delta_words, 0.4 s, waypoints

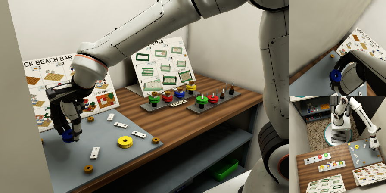R -250 404 622, -1 100 1, -75 -2 66, 46, tips 21 33 176, 34 100 178, 9 100 177, -15 61 79, -31 60 72. Base. Camera 1330, 0 41 91, 100 1 0

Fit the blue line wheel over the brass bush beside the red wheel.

R right 118 up 22 away 80 cw 11 close 15t501511498i499493499m500494498r500501500l501500500 B500500500
